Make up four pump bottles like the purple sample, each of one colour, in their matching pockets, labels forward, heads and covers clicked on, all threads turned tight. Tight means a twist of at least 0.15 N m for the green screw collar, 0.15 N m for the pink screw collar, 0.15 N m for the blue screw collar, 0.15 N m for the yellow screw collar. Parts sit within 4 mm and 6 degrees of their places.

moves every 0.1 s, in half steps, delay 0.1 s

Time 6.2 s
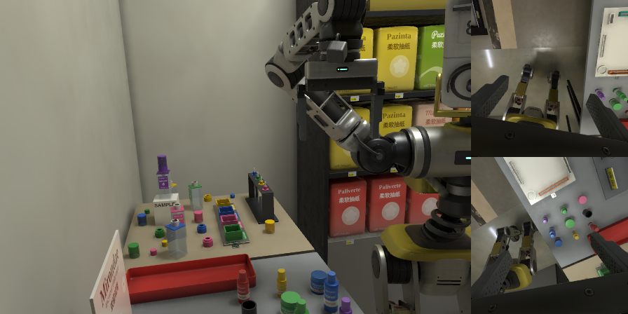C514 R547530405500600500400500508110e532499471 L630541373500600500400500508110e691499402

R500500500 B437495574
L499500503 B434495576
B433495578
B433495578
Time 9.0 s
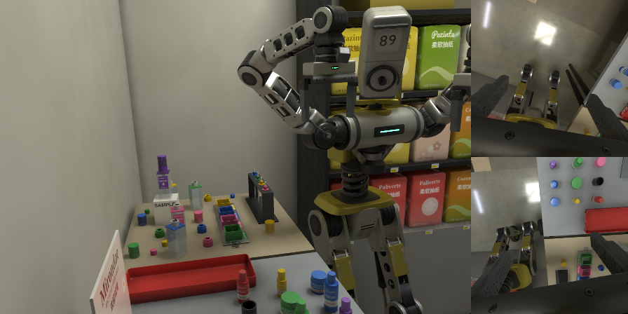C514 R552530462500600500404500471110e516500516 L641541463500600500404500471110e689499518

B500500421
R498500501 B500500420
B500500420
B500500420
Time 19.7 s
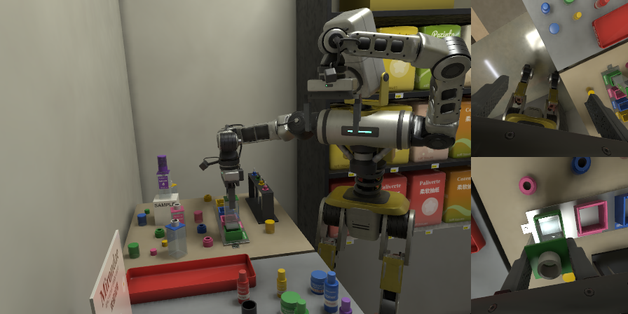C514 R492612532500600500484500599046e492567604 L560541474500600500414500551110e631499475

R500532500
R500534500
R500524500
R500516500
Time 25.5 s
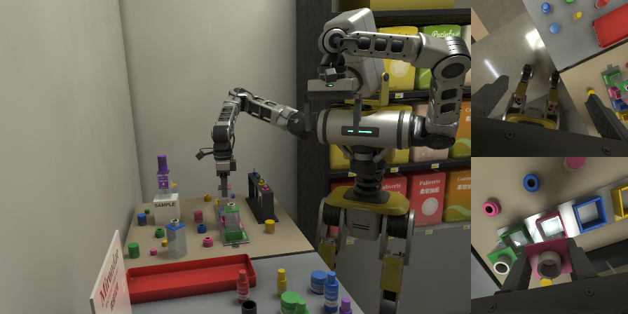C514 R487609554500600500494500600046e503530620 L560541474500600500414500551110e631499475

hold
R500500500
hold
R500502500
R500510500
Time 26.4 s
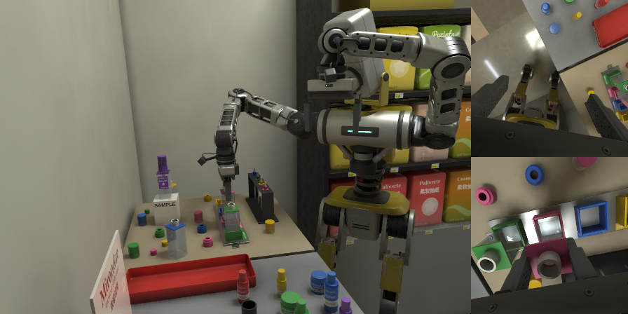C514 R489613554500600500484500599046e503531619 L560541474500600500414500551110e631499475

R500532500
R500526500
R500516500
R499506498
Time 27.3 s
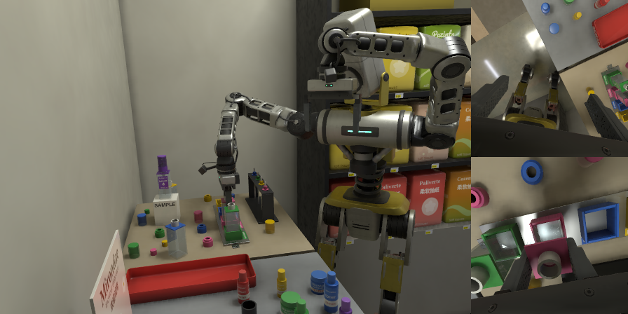C514 R489621554500600500484500599046e500534618 L560541474500600500414500551110e631499475

R500492500
R500474500
R498458501
R490456503500508500500
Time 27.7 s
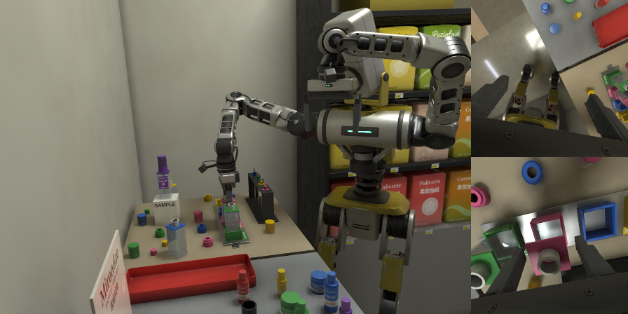C514 R489618554500600500484500599070e501533618 L560541474500600500414500551110e631499475

R476464501500516500500
R446474501502524499500
R418482498502528499500
R406486483500530500500
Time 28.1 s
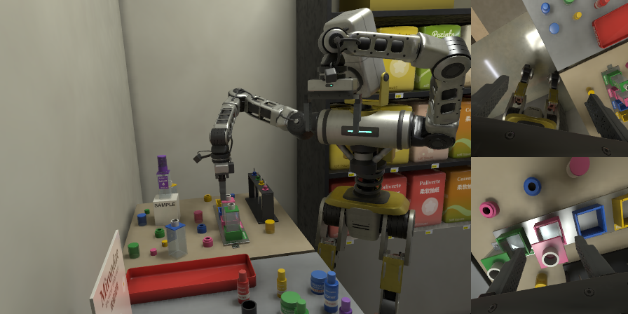C514 R482610554500600500495500600070e502531619 L560541474500600500414500551110e631499475

R408486471500530500500
R419488461500528500500
R429490454499526503500e463646442
R438490442501528502500e469642410
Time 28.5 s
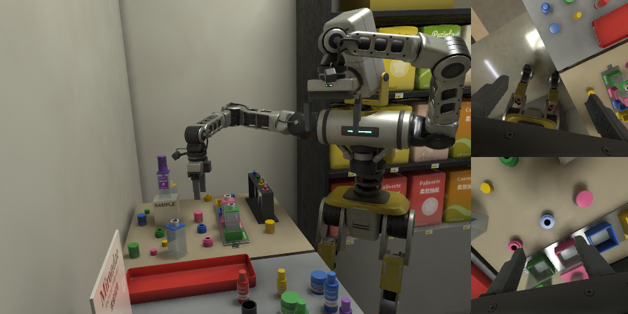C514 R463607548501600500518500598070e494549613 L560541474500600500414500551110e631499475

R445486425501530502500
R456486410501530502500e476544380
R468486404501530502500e481504390
R478490401500530504500e486486399
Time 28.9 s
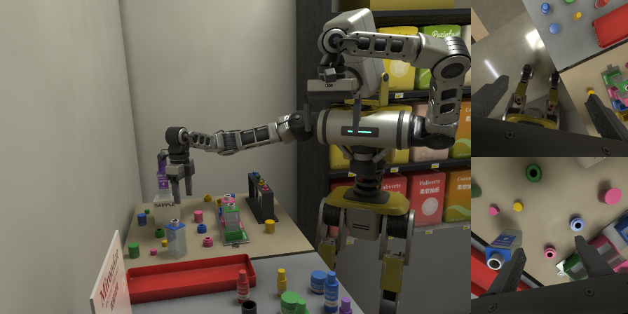C514 R451605533502600500539499592070e489571590 L560541474500600500414500551110e631499475

R486500399500530504500e495486403
R492514414499530503500e502492420
R498528440499530503500e505502448
R501526468499522503500e505512470
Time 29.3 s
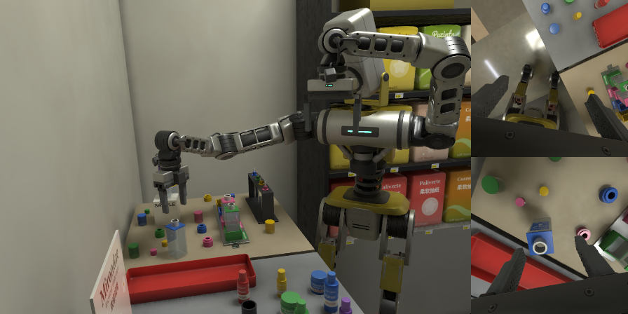C514 R448605513501600500559499580070e487569570 L560541474500600500414500551110e631499475

R501512488e503510487
hold
hold
R499522498
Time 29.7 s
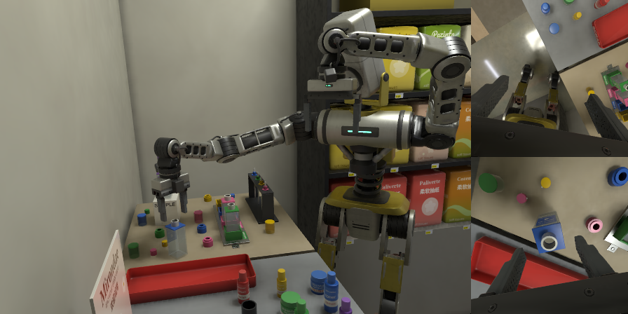C514 R448608509501600500567500574070e488570566 L560541474500600500414500551110e631499475

R499546498
R500560500
R500560500
R500544500
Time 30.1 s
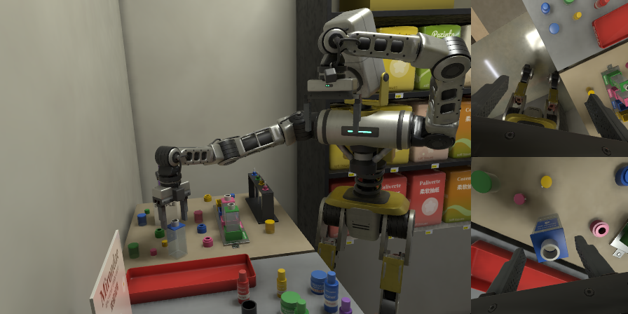C514 R448617508500600500567500574070e489573567 L560541474500600500414500551110e631499475

R500524500
hold
hold
hold
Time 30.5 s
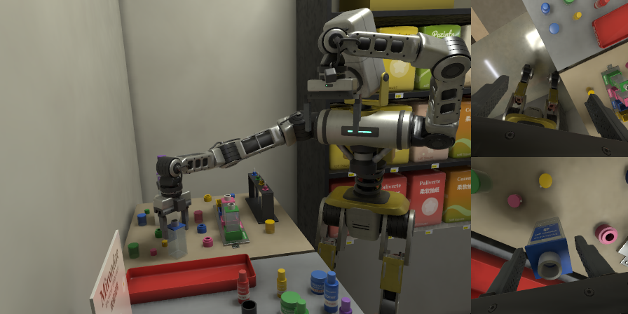C514 R448623509500600500567500574070e490576567 L560541474500600500414500551110e631499475

R500500500500500500470
hold
hold
R500498500
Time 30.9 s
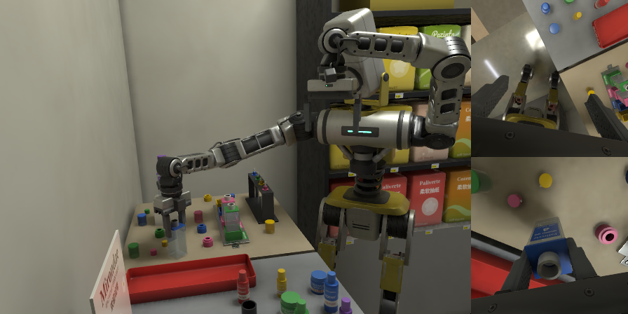C514 R448623508500600500567500574045e490576567 L560541474500600500414500551110e631499475

hold
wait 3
R501488502500508500500
R501468506500520500500
R504454525500536500500
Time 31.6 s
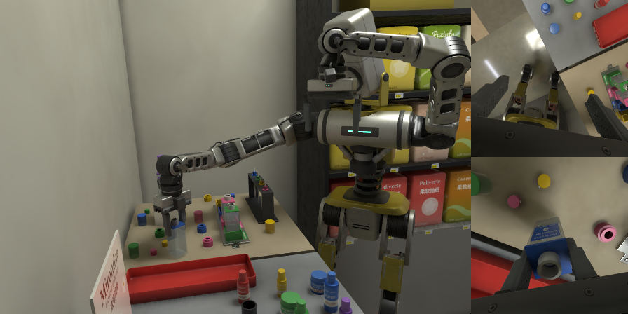C514 R448621509500600500570500571046e489575567 L560541474500600500414500551110e631499475

R512452554500554500500
R518462578500566500500
R524474589502570499500
R527482592501570497500
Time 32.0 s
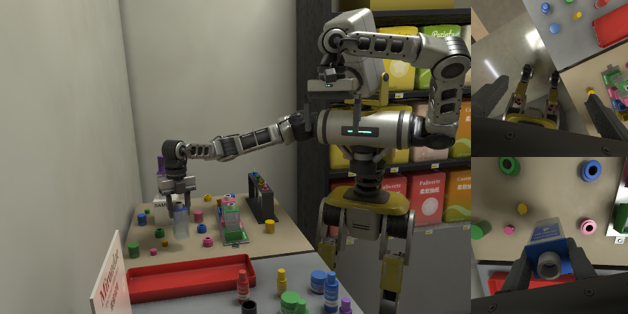C514 R451612522499600500593501536046e488573579 L560541475500600500414500551110e631499475

R530486593499570498500
R534488593500570500500
R538488591500568500500
R543490588499568498500
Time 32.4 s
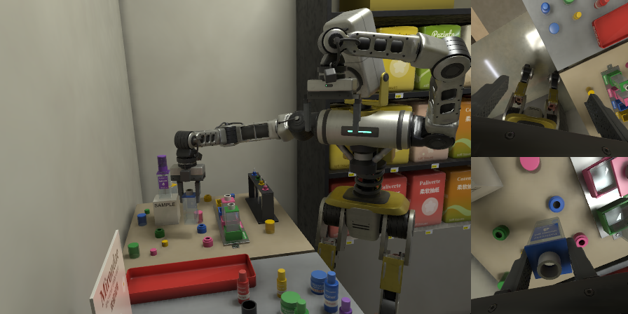C514 R458609542499600500599501483046e491564603 L560541475500600500414500551110e631499475

R549490585501570497500
R552490583501570497500e560374555
R556492582499570498500
R562496576500570500500
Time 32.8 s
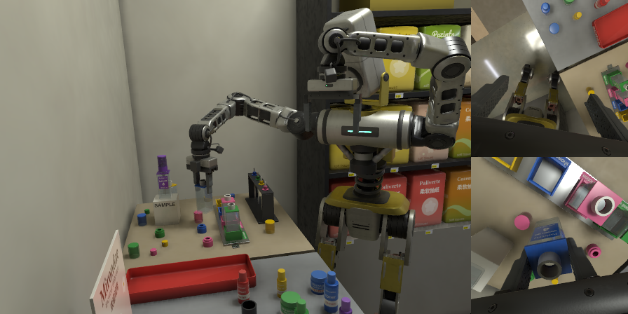C514 R468607561500600500577500436046e501535619 L560541474500600500414500551110e631499475

R570498570500570500500
R566506554499570498500
R551520532501568497500
R529520517502552499500
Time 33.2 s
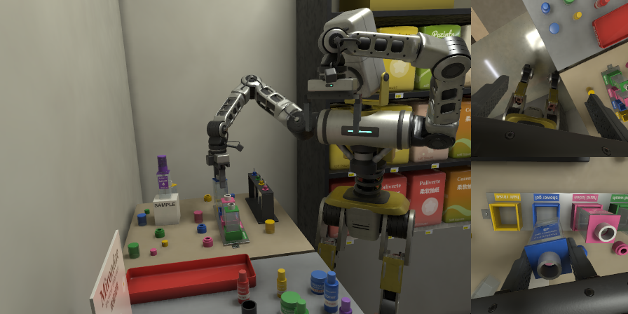C514 R483608575500600499532499405046e516518627 L561541475500600500414500551110e631499475

R513510507500524500500
R503502501500506500500
hold
hold
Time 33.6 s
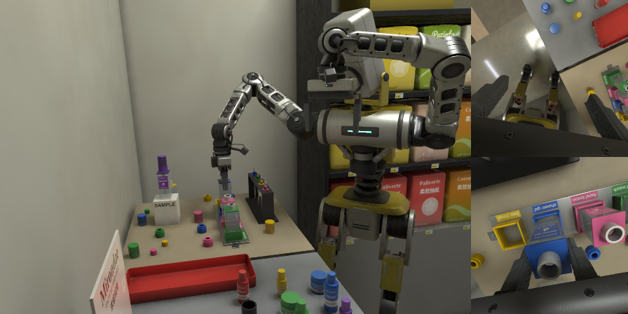C514 R485610576500600500515500401046e518515627 L560541475500600500414500551110e631499475

R500510500
R500520500
R500524500
R500528500
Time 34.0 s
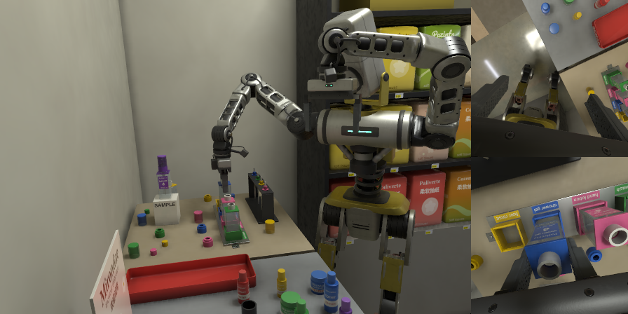C514 R485613576500600500516500401046e517516626 L560541474500600500414500551110e631499475

R500532500
R500532500
R500524500
R500516500
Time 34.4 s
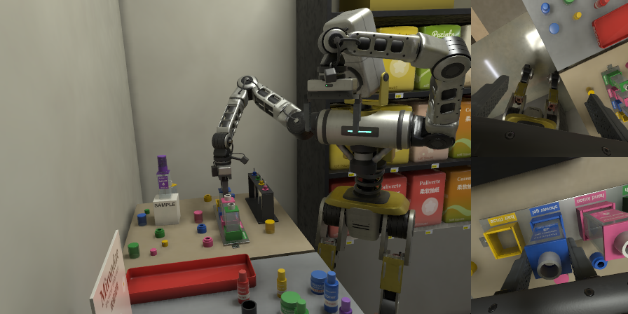C514 R485620576500600500516500401046e513519624 L560541474500600500414500551110e631499475

R500508500
hold
hold
R500498500500500500525
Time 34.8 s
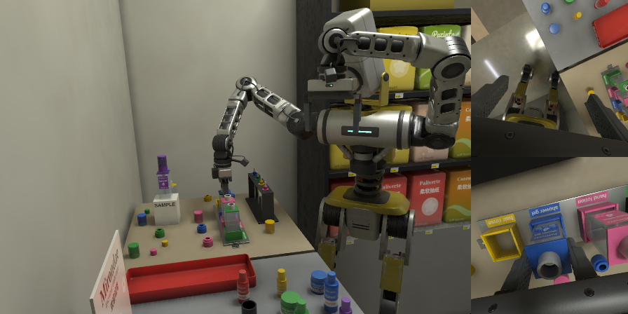C514 R485621576500600500516500401046e512520624 L560541474500600500414500551110e631499475

R500490500
R500470500
R496448502500502500500
R480434510500512500500
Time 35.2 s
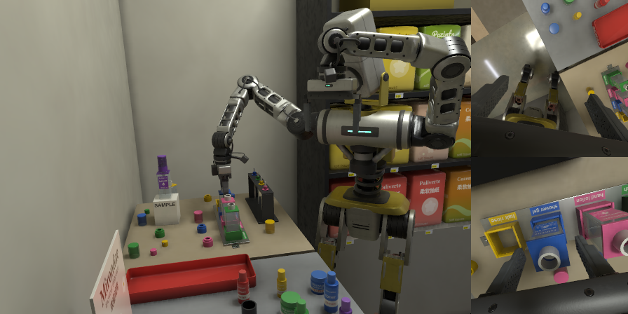C514 R485616576500600500515500401071e514518625 L560541474500600500414500551110e631499475

R462432522500524500500e530486514
R437442535500530500500e517498511
R420454546500530500500
R411466550500532500500
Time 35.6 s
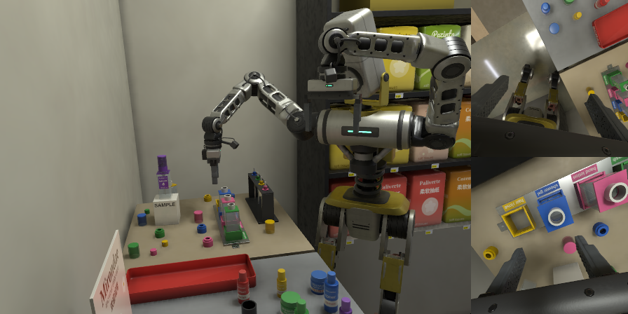C514 R474603582500600500497500400071e520515627 L560541474500600500414500551110e631499475

R408474552500532500500
R407484555502530499500
R407492555502532499500
R405500556501532502500
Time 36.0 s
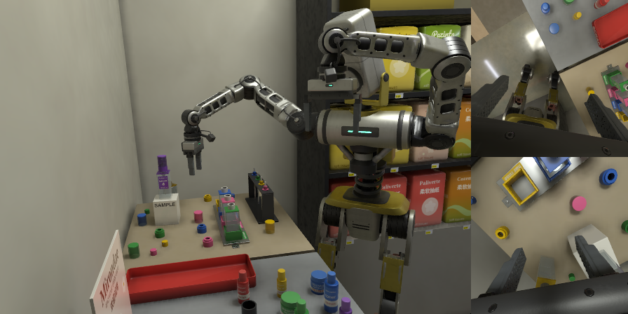C514 R454597594501600500473500404071e515518626 L560541474500600500414500551110e631499475

R406508558501532502500
R406520558501532502500
R410532553501530502500
R430546543503530501500
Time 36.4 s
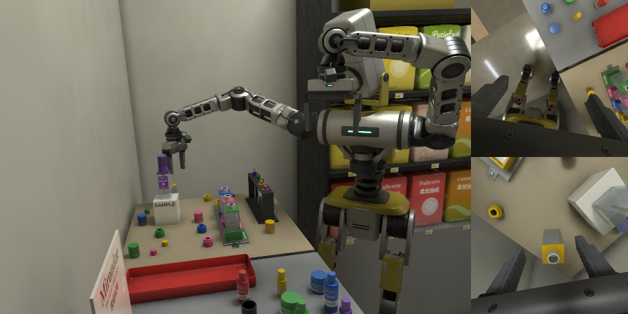C514 R433600606501600499451500413071e504529620 L560541474500600500414500551110e631499475

R453552531503528501500
R475534517501516502500
R492512506
hold
